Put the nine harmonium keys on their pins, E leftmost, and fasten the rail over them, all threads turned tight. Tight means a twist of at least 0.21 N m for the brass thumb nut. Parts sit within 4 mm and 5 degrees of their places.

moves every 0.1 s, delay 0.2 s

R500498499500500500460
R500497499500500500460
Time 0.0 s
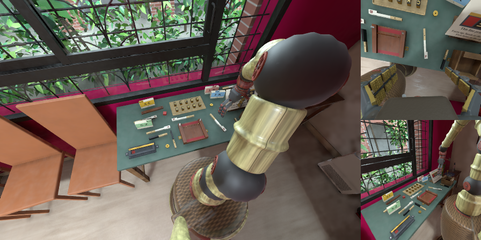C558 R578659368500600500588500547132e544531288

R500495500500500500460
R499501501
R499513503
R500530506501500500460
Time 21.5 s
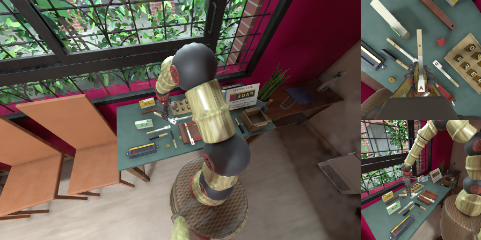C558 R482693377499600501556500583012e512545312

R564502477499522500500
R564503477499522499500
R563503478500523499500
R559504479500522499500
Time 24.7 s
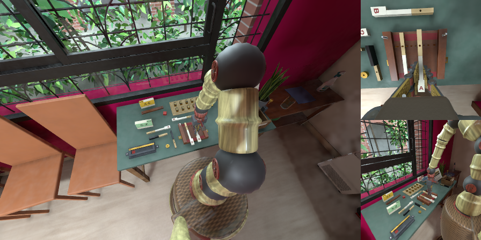C558 R530706358500600501597500525012e532544309

R500505498
R500505499
R500505499
R500504499
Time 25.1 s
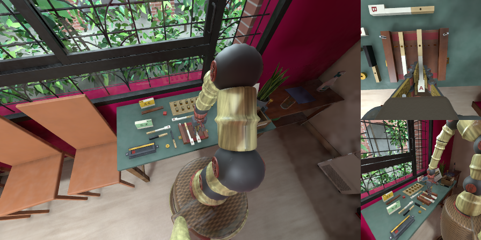C558 R530709358500600500597500525012e532546311

R500504499
R500504499
R500504499
R500504499
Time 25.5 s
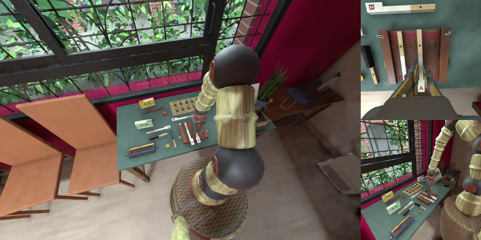C558 R530711358500600500597500525012e532547313

R500503499
hold
hold
R501499499
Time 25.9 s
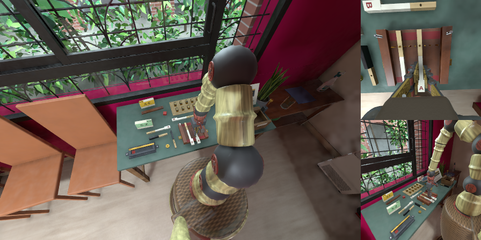C558 R530713358500600500597500525012e532548314

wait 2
R500499499
hold
R501499499
R501499499500499500510
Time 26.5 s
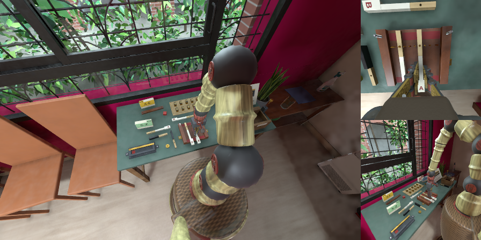C558 R530713358500600501597500525012e532548315

R501499499500499500505
hold
hold
hold
hold
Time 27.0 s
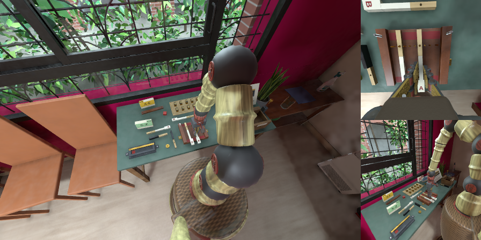C558 R530713358500600500597500526019e532548315

hold
hold
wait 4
R500492499
R500485499500499500521
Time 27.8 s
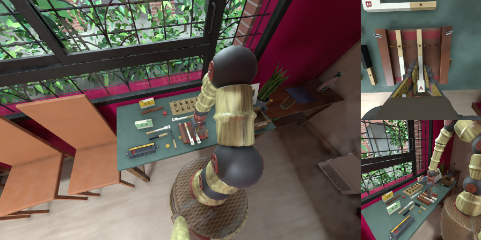C558 R530713358500600500597500526017e532548315

R500480500501496500500
R500480501500491500500
R499478507500486500500
R497476513500481500500
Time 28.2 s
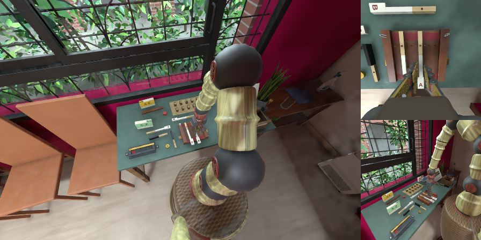C558 R530707359500600501595500531017e532545310

R496472518500478500500
R497470518499477500500
R497472517500479500500
R498477513500483500500
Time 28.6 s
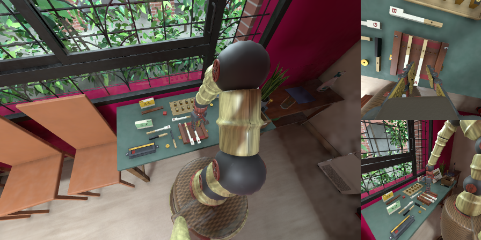C558 R529696365500600500582500557038e532541305

R498484509500488500500
R499489506500492500500
R500494503500496500500
hold
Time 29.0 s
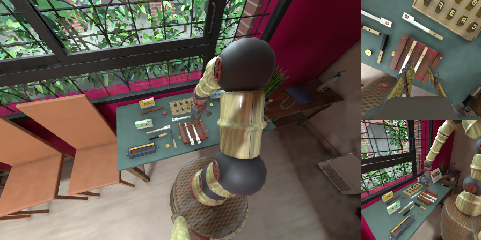C558 R528690370499600500570500571038e532539303

hold
hold
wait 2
B499495500
B497486500
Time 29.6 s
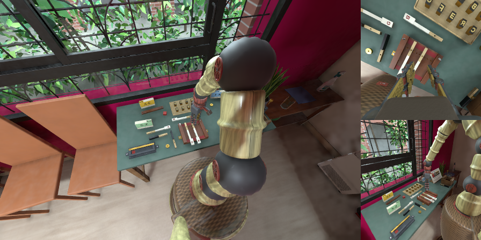C558 R528689370499600500569500572038e532539303

B495475500
B494466501
B492457501
B491450501
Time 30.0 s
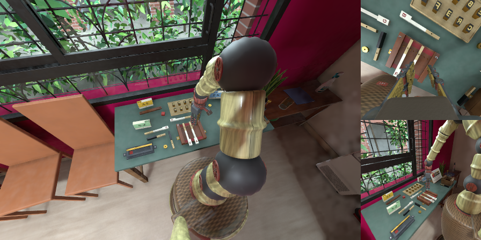C558 R529689370500600500569500572038e534539304

B490445500
B489442501
B489440501
B489439501
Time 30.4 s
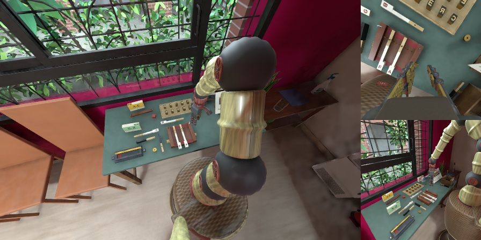C558 R529689370500600500569500572038e530539302

B489442500
B490446500
B491453501
R498498498 B493460501
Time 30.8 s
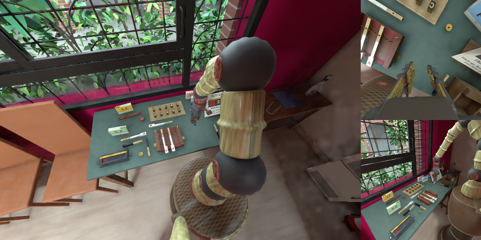C558 R528689370499600500569500572038e529539302

B494469501
B496479500
B498490500
hold
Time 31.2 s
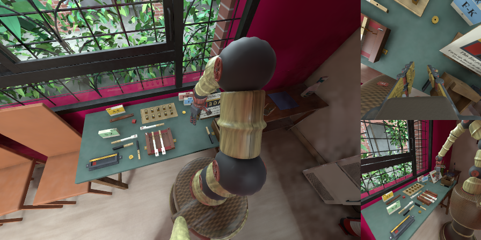C558 R527689370499600500569500572038e531539303

hold
hold
hold
R502490500
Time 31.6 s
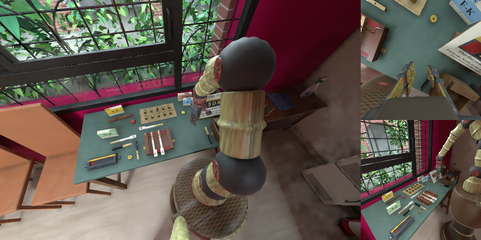C558 R528689370500600500569500572038e533539303

R501480501
R502465505500498500500
R505458511500496500500
R511457525500492500500
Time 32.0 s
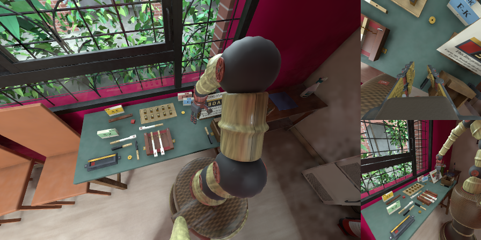C558 R528683371499600500569500573038e533536299

R516466538500488500500
R521477552500484500500
R524486560500482499500
R527491562500481499500
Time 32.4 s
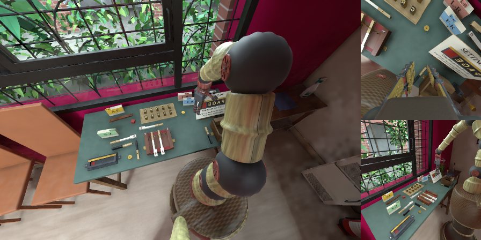C558 R534669385499600500557500582038e535535302

R527492561500481499500
R526491561501481500500
R525491561501481500500
R525490561502481500500
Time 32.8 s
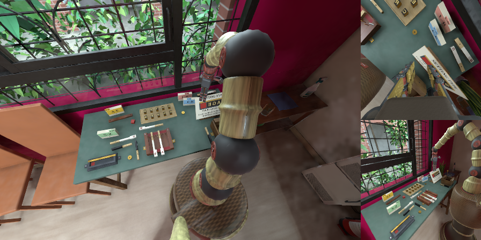C558 R543666406499600499537501593038e537541315

R525491562502480499500
R525491562502480499500
R525492561501481499500
R524495559501482500500
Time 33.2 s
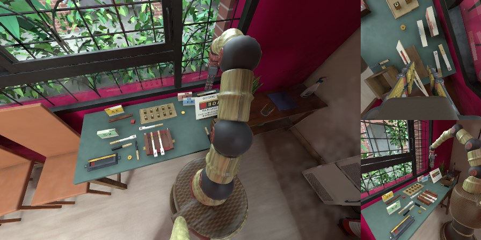C558 R554663431499600499510501599038e542551332

R523501557501482500500
R520515550502484500500
R517530541502487499500
R511547528502491499500
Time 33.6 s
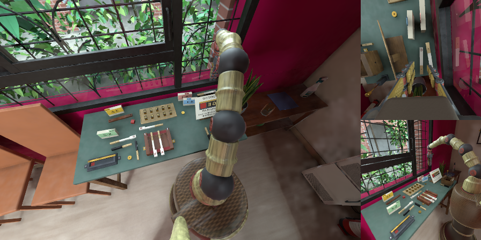C558 R565664457499600499482501598038e549575355

R506558517502494500500
R502565507
R500566501
R499562499501500499500
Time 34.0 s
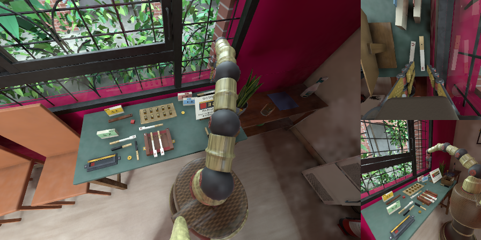C558 R568682465499600499473501596038e551590362

R498556498
R498543498
R499529498
R499512499
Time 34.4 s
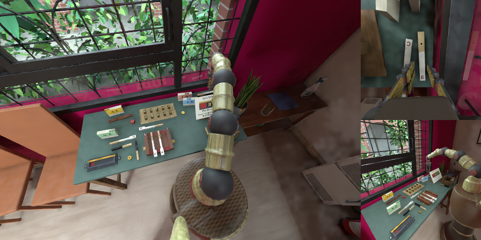C558 R568707466500600499472501596038e551602367

hold
R499499498
hold
hold
